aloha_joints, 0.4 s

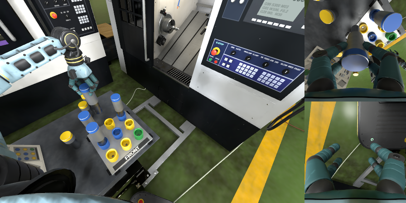R joints 8 15 -114 32 6 -15 17, 87 -234 509, 0 0 -100, 0 100 0, 63, tips 19 -40 131, 19 40 131, -19 40 131, -19 -40 131. L joints 91 77 -85 94 -87 102 -61, 433 434 1113, -13 -2 -99, 20 -98 -1, 30, tips 19 23 130, 19 -23 130, -19 -23 130, -19 23 130. Torso joints 811. Base. Head 17 49. Camera 128 26 1508, 63 19 -75, 30 -96 0
[1.580, 1.338, -1.479, 1.632, -1.512, 1.788, -1.068, 0.27, 0.019, 0.023, 0.130, 0.019, -0.023, 0.130, -0.019, -0.023, 0.130, -0.019, 0.023, 0.130, 0.145, 0.267, -1.986, 0.558, 0.109, -0.257, 0.295, 0.57, 0.019, -0.040, 0.131, 0.019, 0.040, 0.131, -0.019, 0.040, 0.131, -0.019, -0.040, 0.131, 0.811, 0.000, 0.000, 0.000, 0.300, 0.850]

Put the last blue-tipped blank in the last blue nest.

[1.529, 1.337, -1.525, 1.991, -1.502, 1.677, -0.870, 0.13, 0.018, 0.000, 0.121, 0.020, 0.014, 0.110, -0.018, 0.014, 0.110, -0.018, -0.013, 0.111, 0.140, 0.255, -1.986, 0.534, 0.109, -0.246, 0.295, 0.57, 0.019, -0.039, 0.131, 0.019, 0.040, 0.131, -0.019, 0.040, 0.131, -0.019, -0.040, 0.131, 0.812, 0.000, 0.000, 0.000, 0.300, 0.850]
